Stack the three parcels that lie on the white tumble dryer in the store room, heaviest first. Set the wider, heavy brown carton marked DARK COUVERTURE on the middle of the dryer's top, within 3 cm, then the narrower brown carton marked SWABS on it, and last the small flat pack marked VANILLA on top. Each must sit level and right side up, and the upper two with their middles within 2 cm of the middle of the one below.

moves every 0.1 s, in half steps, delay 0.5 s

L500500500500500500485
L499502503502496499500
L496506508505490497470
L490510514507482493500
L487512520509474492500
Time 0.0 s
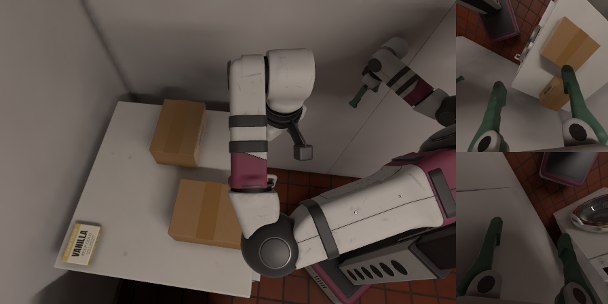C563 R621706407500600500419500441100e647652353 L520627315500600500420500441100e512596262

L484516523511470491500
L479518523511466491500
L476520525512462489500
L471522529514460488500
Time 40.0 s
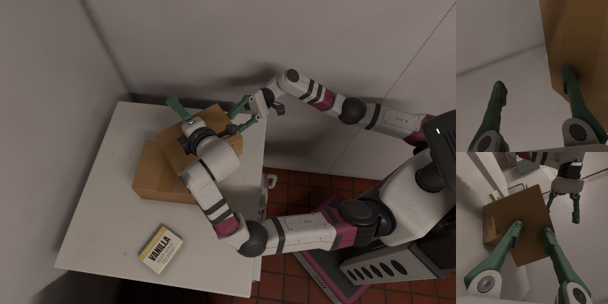C563 R500669357432487428466418546036e595684378 L465645348450542576523591465099e508671276

L441516479498498501500
L440518478
L442518478
R494504502 L442520481
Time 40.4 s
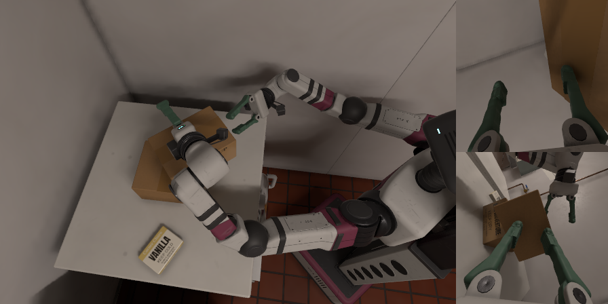C563 R500668357432487428466418546036e595684378 L458645344450543576524590465099e508670276

L446520483
L454520485
L465520490
L475520495
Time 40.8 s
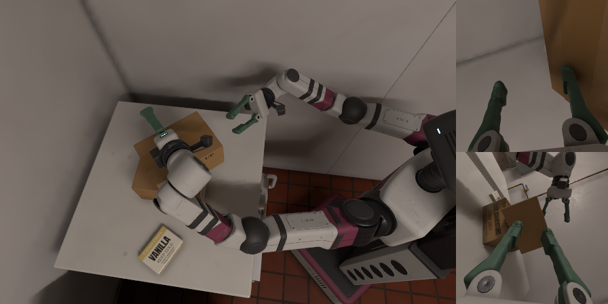C563 R500668357432487428466418546036e595684378 L449645339450543576524590465099e508668279

hold
hold
R490500499 L482516498
R490488499e499472498 L482504498e499490498
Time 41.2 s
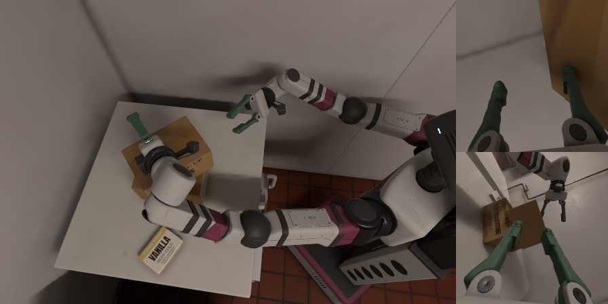C563 R500668357432487428466418546036e595684378 L443645336450543576524590465099e509664281

R492472498e499458498 L483486499e499474498
R496458498e500454500 L491464501e498458501
R503448498e500450500 L503446501e502448506
R506452501500500500500e500454500 L507448500e502454503
R504460502e501464502 L504458502e501462502
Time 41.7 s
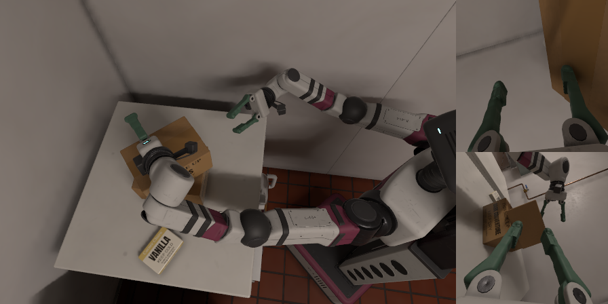C563 R500668358432487428466418546036e595682378 L442645336450543575525590465099e509663281

R498466501e501468502 L497466502e500464500
R498464501e500464500 L497466502e500462500
R500468500e500466500 L500468500e498468497
R502480499e499476498 L503480498e497482492
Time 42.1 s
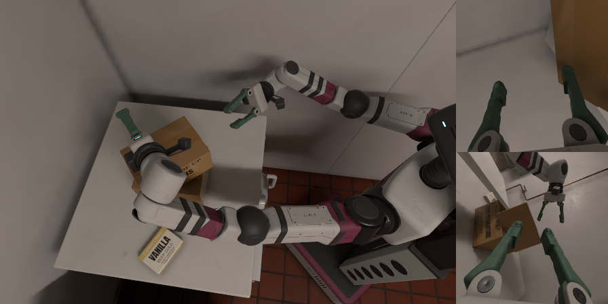C563 R498658357432488428466418546036e595671378 L440636336450543575524590464100e509653282

Le497496492
hold
hold
hold
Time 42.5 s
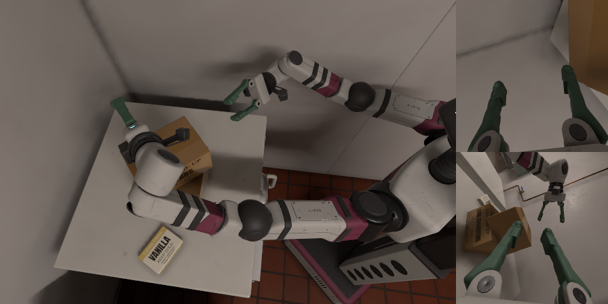C563 R498650357432488428465418546036e595663378 L440628336450543575524590464100e509645282

L502500496
L502508477493498500500
L500518457484494498500
L500530431476490497500
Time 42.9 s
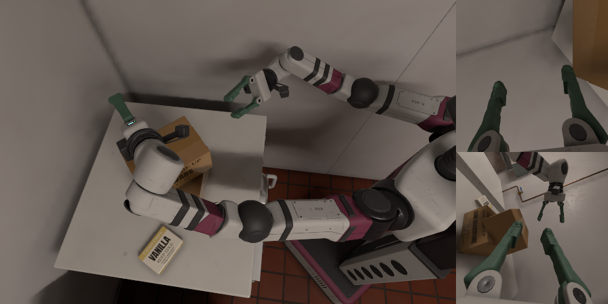C563 R499648357432488428466418546036e595662378 L440627336450543575524590464100e508644281

L499542412469486497500
L502548405466484496500
L502554405465482494500
R501500502 L499560412462480494500
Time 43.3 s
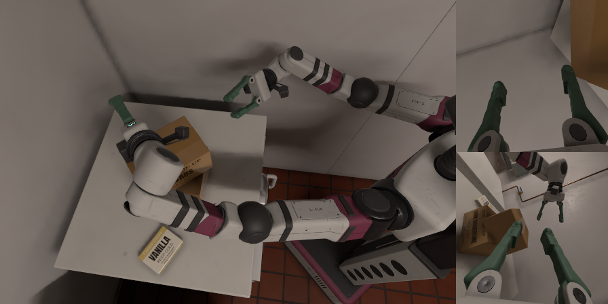C563 R499648357432488428466418546036e595662378 L440628333449546572524589461100e509645278

L497568420458480492500
L495578427459478489500
L495582431459476489500
L497586435458476487500
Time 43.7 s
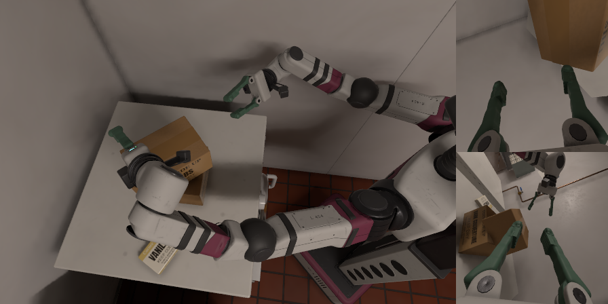C563 R498648357432488428465418546036e595661378 L440638313443562554532577445100e511646267

L501586437458476487500
L506588443456474488500
L511590447456476488500
L516590451457476490500
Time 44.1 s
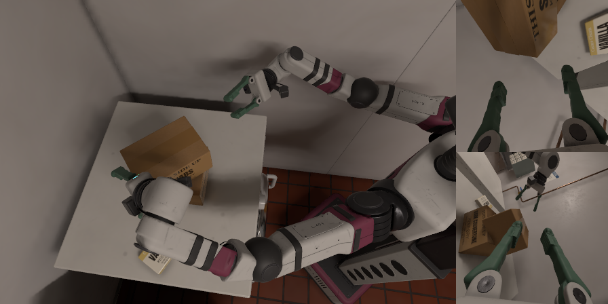C563 R499648357432488428466418546036e595662378 L439654296441578522547555431100e513648260

L518586455459476489500
L517570465467482490500
L513550477477488494500
L509524489487492499500
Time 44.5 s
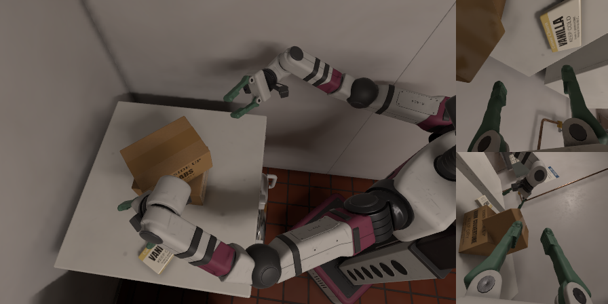C563 R499648357432488428466418546036e595662378 L439674282448584485564527428100e512655260

hold
hold
hold
L500512500501500497500
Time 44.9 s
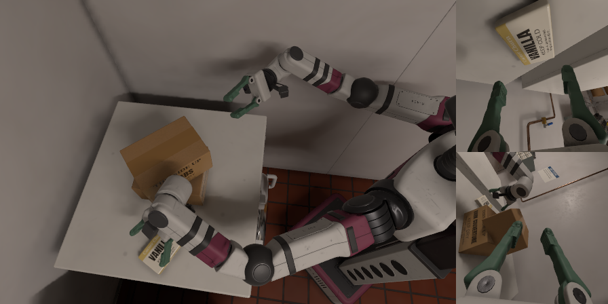C563 R498648357432488428465418546036e595662378 L442690274457579457575504434100e511663261

L500526500
L498536501500498500500
L500540500500496500500
L501536502
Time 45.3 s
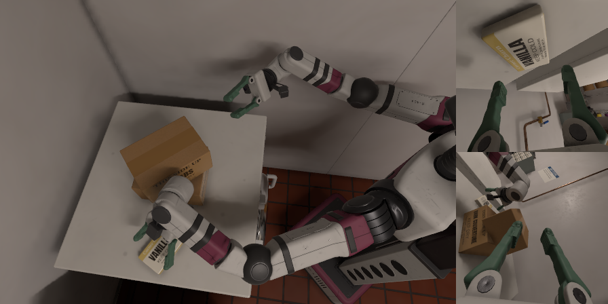C563 R499648357432488428466418546036e595662378 L444693272459577451577500436100e511665262

L500528500
L502520499
L503514501
L501508502
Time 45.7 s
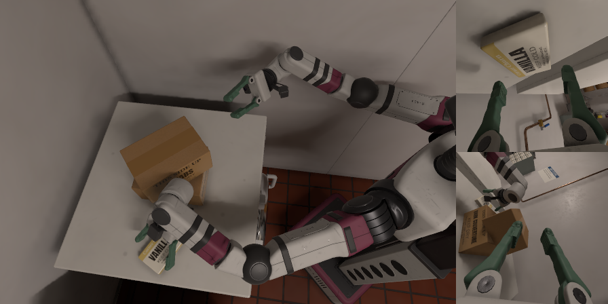C563 R499648357432488428465418546036e595662378 L443699272461577450578500437100e511669262

hold
hold
L500498500500500500470
hold
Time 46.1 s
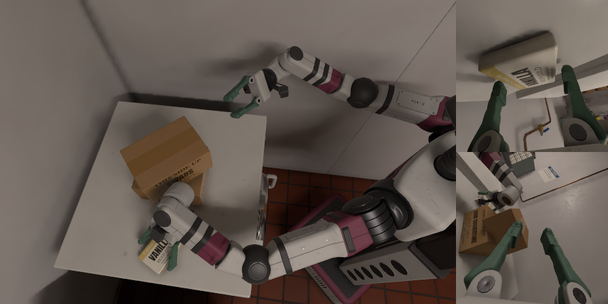C563 R498648357432488428466418546036e595662378 L444705272461577450578499438100e511671262

hold
hold
hold
hold
hold
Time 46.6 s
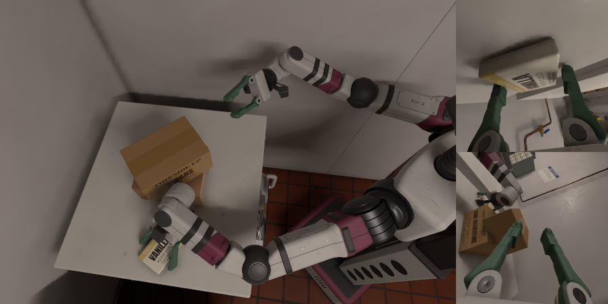C563 R499648357432488428466418546036e595662378 L443706272461578450578499438100e511671262

hold
hold
hold
L500498500
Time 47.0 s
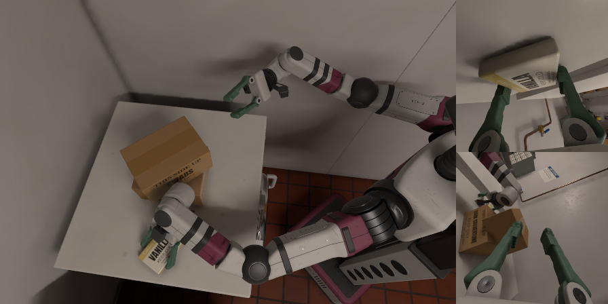C563 R499648357432488428466418546036e595662378 L443706272461578450578499438083e511671262

L500488500
L502476499
L502458499500502500500
L501444502500504500500
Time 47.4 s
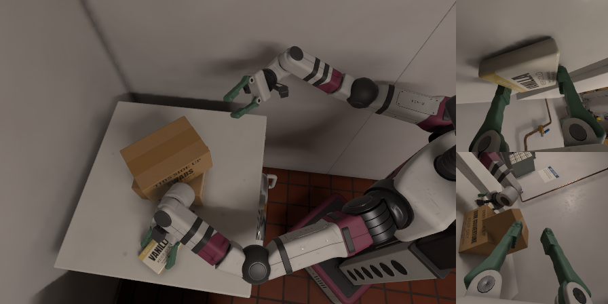C563 R499648357432488428466418546036e595662378 L443706272461578450578499438082e511671262

L499432503500508500500
L497426502500510500500
L497422499500510500500
L497424499500512500500
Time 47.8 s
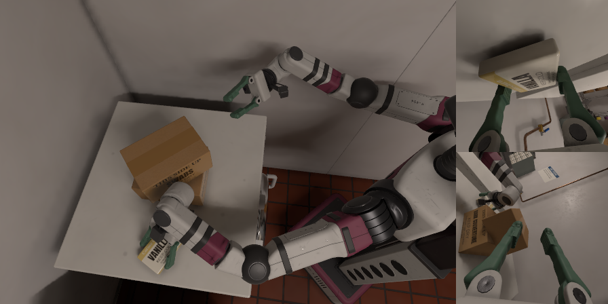C563 R498648357432488428465418546036e595662378 L443703272461578450578499438082e511669262

L498438501500510500500
L498456501500506500500
L498478501
L500492500
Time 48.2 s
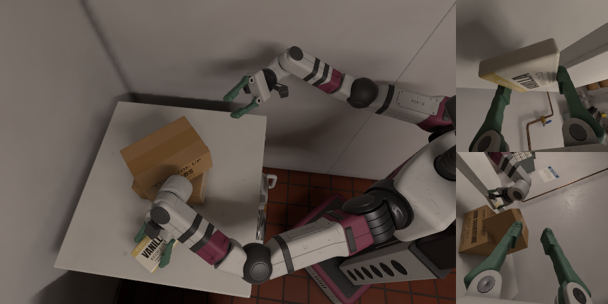C563 R498648357432488428466418546036e595662378 L443687272458578453574499433082e511661262

hold
hold
hold
hold
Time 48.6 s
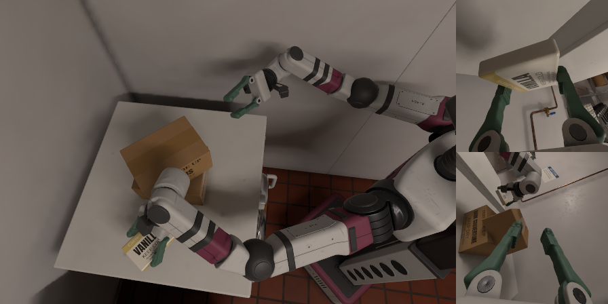C563 R499648357432488428466418546036e595662378 L442675272456578456570499428082e510657264

hold
L501498502
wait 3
L504482488499508503500
L504460478501514504500
R503498498 L508438476503522505500
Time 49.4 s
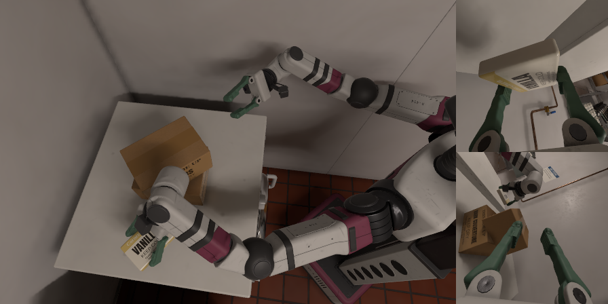C563 R498648357432488428465418546036e595662378 L442675273456578456570499428082e510657264

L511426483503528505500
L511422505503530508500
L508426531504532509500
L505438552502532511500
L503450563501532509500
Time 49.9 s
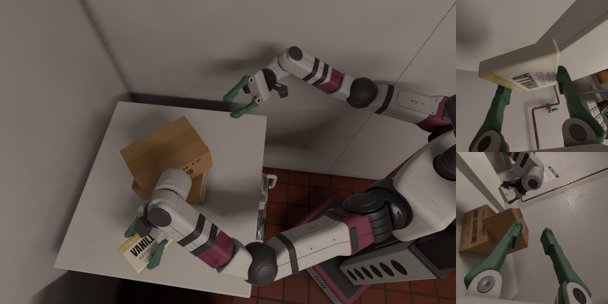C563 R498648357432488428465418546036e595662378 L442669270451577460564501423082e514651257

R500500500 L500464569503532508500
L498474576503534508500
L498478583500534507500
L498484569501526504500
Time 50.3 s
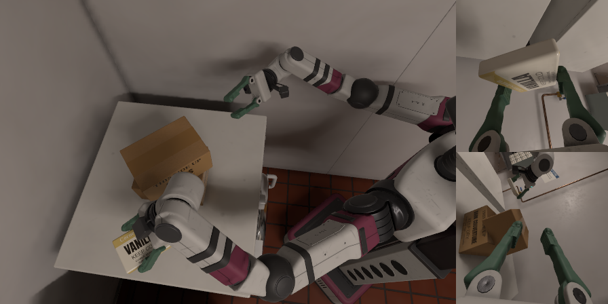C563 R499648357432488428466418546036e595662378 L445653273438574475543506410082e517644254

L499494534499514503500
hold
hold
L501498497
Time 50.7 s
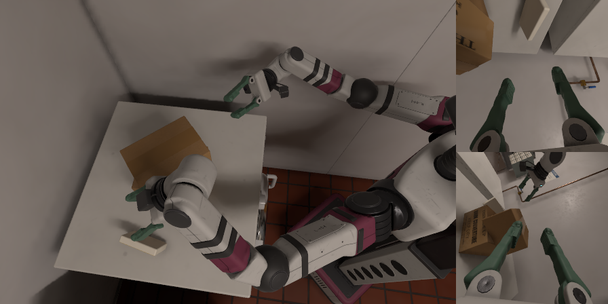C563 R499648357432488428466418546036e595662378 L445645289430571493519509402070e513646261

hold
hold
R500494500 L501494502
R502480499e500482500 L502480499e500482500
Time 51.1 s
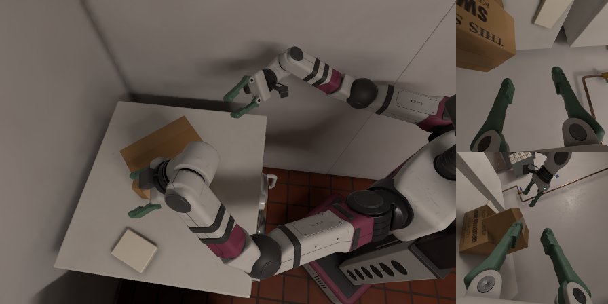C563 R499648357432488428466418546036e595662378 L444644296428570499509509401070e512647263

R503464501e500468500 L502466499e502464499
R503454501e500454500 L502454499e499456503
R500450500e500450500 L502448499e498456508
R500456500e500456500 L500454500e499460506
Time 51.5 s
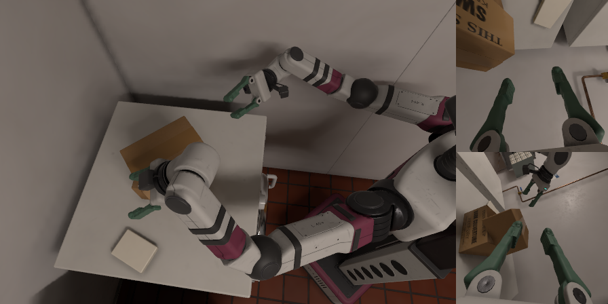C563 R499648357432488428465418546036e595662378 L444644296428570499509509401070e512647263

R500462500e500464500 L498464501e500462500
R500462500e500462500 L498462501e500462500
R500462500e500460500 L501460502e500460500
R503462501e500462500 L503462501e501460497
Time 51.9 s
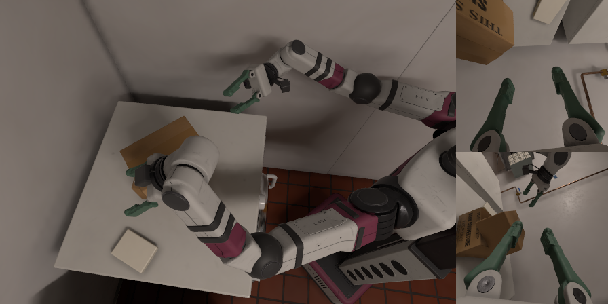C563 R499639357432488428466418546036e595652378 L444635295428570500509509401070e512638264

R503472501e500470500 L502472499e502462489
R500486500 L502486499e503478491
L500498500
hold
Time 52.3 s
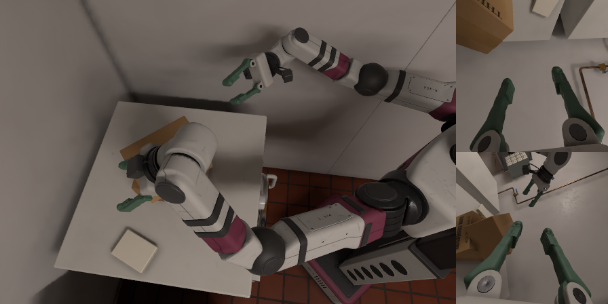C563 R498630357432488428465418546036e595644378 L444626295428570500509509401070e512629264

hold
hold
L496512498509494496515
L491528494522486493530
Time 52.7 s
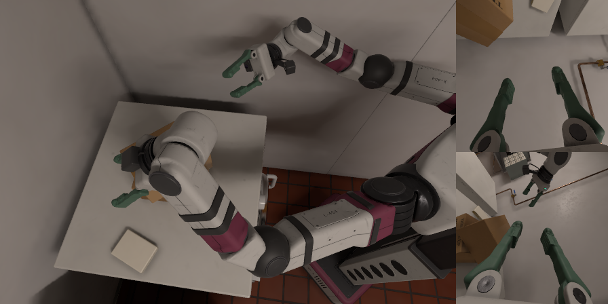C563 R499626357432488428466418546036e595639378 L445621295428569499509509401070e512624263

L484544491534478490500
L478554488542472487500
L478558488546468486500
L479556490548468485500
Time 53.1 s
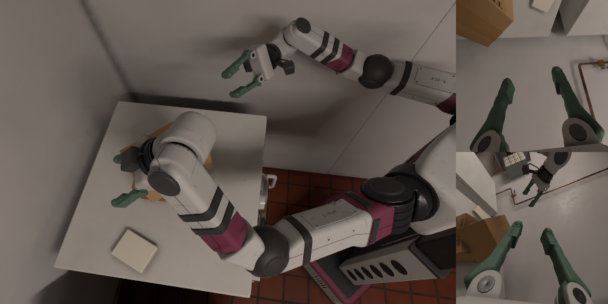C563 R498626357432488428466418546036e595639378 L444622296428570500510510401070e512624263

L479554490546468486500
L480554492546468486500
L480554492546468486500
L479554490546468486500
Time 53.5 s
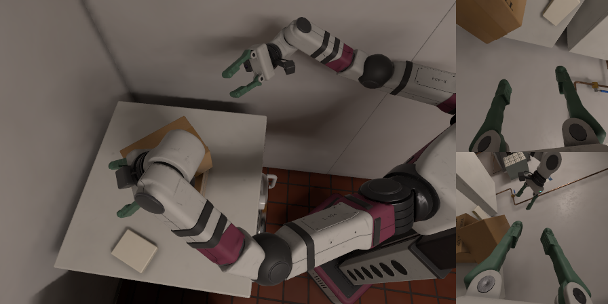C563 R498626357432488428465418546036e595639378 L440632294434575507530534411090e514626258

L479552490544468487500
L482552491544466487500
L482552491546466486500
L483552489544468487500
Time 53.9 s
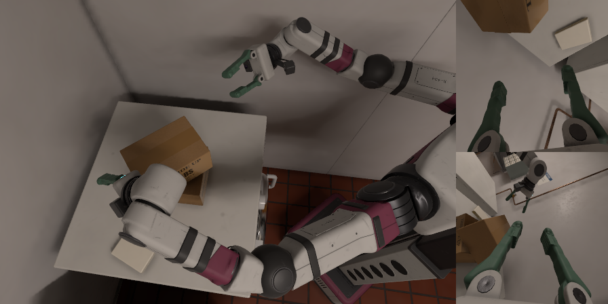C563 R499626357432488428466418546036e595639378 L435645291439577518555557439100e515629254

L483552489544468487500
L484552487544466487500
L486552486546466489500
L488552486546466489500
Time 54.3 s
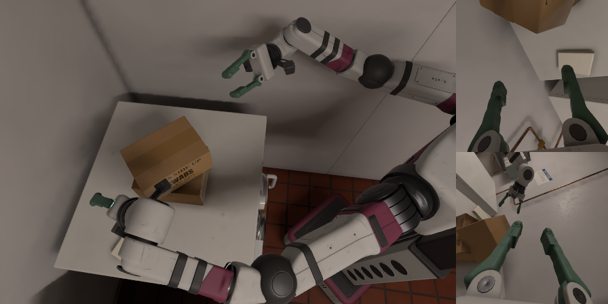C563 R498626357432488428465418546036e595639378 L431657289441575530572566478100e516634251

L490550485546466489500
L491548482544466490500
L492548481544466490500
L495548482544466490500
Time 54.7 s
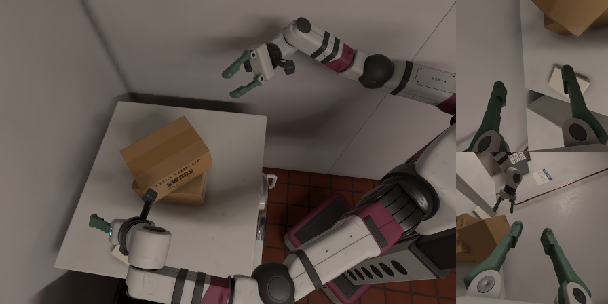C563 R498626357432488428465418546036e595639378 L427669286439569539579558521100e517641248

L497550481544466490500
L497548481542466491500
L499538484535472491500
L500526486524480493500
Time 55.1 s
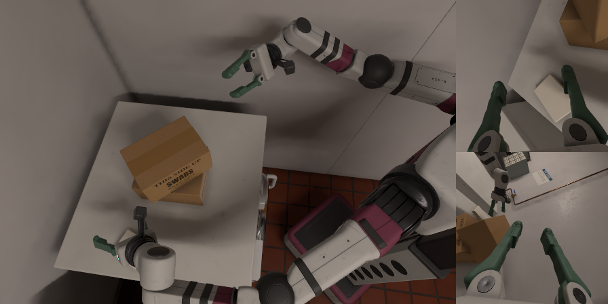C563 R499626357432488428465418546036e595639378 L425680282433559545572537558100e520650244

L500514493512490497500
L502504499
hold
hold
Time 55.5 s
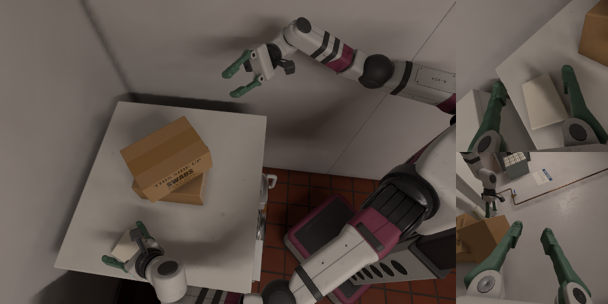C563 R498626357432488428465418546036e595639378 L424691278426550545555508583100e524659242

L500510500499500503500
L498522501
L499532503
L499538503
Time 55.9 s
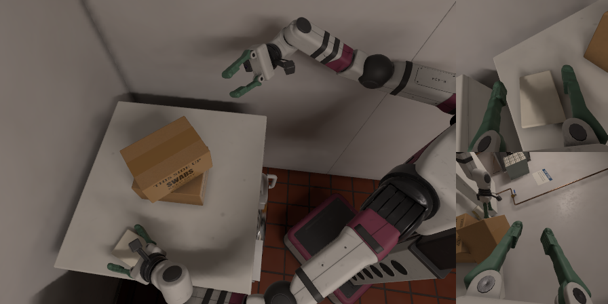C563 R498626357432488428466418546036e595639378 L424694276424548544550500587100e524661242

L500532500
L502526499
L500518500500498500500
L500512500
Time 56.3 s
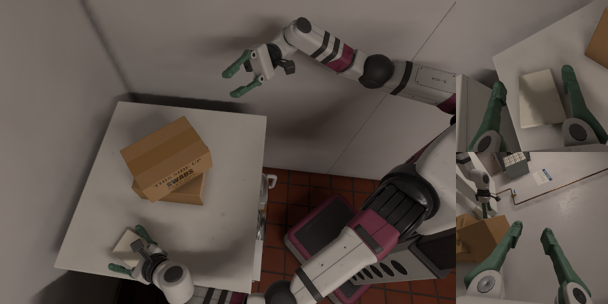C563 R499625357432488428466418546036e595639378 L424697277423547544550500587100e525665243

hold
hold
L500500500500500500472
hold
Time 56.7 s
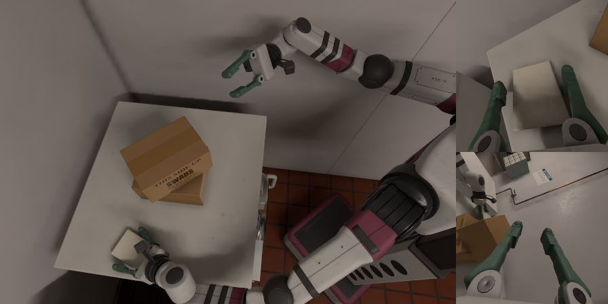C563 R498626357432488428465418546036e595639378 L424704277423547544550500587100e525670246

hold
hold
hold
hold
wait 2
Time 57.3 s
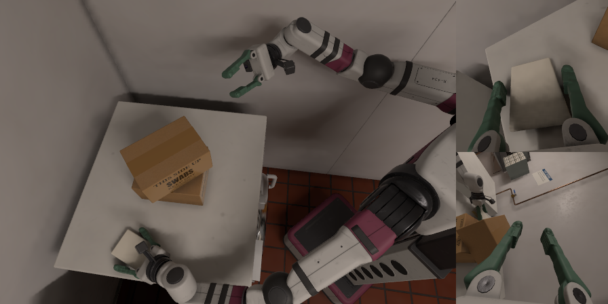C563 R499626357432488428466418546036e595639378 L423705277423547543549500587100e525670247

hold
hold
L502498499
L500492500
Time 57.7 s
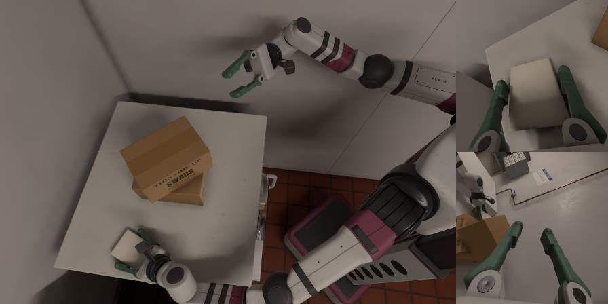C563 R499625357432488428466418546036e595639378 L423705277423547543549500587090e525670247

L500484500
L501474502
L501466502
L500454500
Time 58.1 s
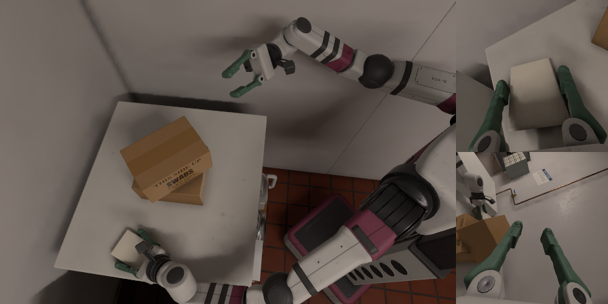C563 R499626357432488428466418546036e595639378 L424705277423547543549500587089e525670246

L502450499
L503456501
L502468503
L501484502
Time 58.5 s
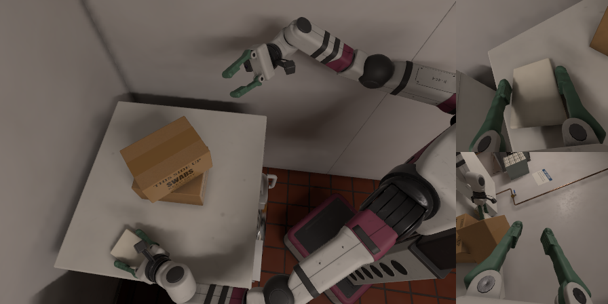C563 R499625357432488428466418546036e595639378 L424701277423547543549501587081e525666244

hold
hold
hold
L507508500497506502500
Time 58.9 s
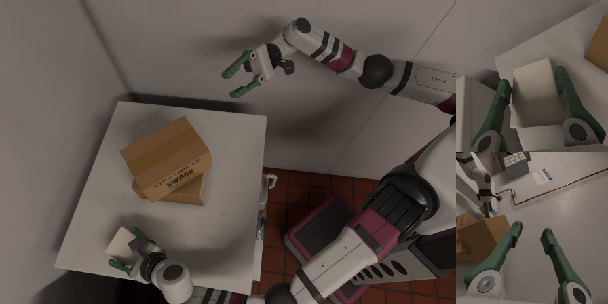C563 R499625357432488428466418546036e595639378 L424691277423547543549500587080e524659241

R503500501 L513522501494514506500
L518536502492520510500
L524544501489526512500
L533542500489528509500
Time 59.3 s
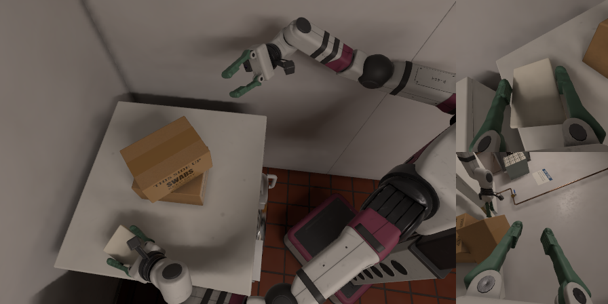C563 R498626357432488428465418546036e595639378 L424690277423547543549500587080e524658241

L542534498491530508500
L554518498494532506500
L565508497498532501500
L570502497500530500500
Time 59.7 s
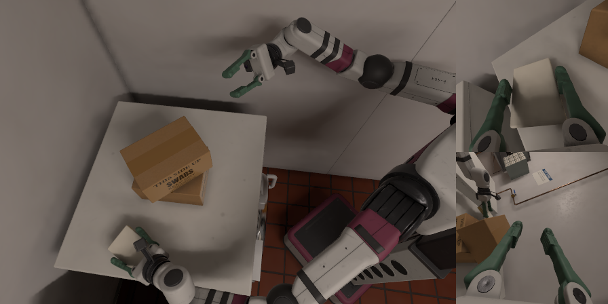C563 R499626357432488428466418546036e595640378 L427696277426546550559507580080e527664240

L572500496500530500500
L572500496500526500500
L570498497500522500500
L563498497500516500500
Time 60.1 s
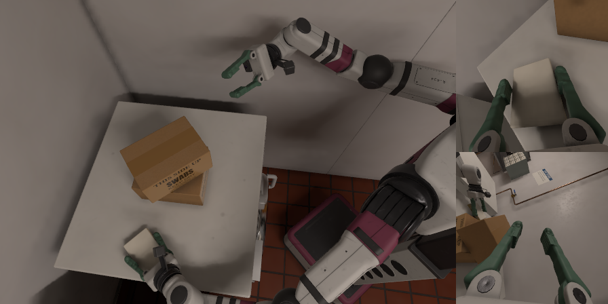C563 R498626357432488428465418546036e595640378 L437703277437545564576515564080e531665235

L555500497500510500500
L542502498500506500500
L526502500500504500519
L512502499
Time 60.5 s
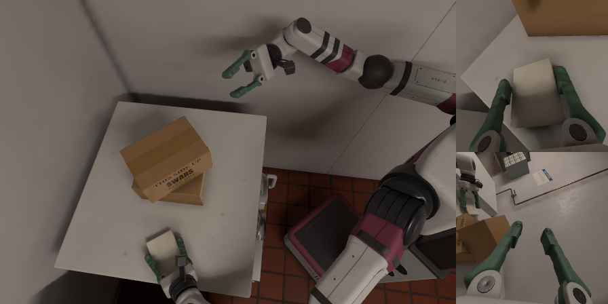C563 R499626357432488428465418546036e595640378 L453703276452545575587515547080e537656227

hold
R499500498
hold
L503500501
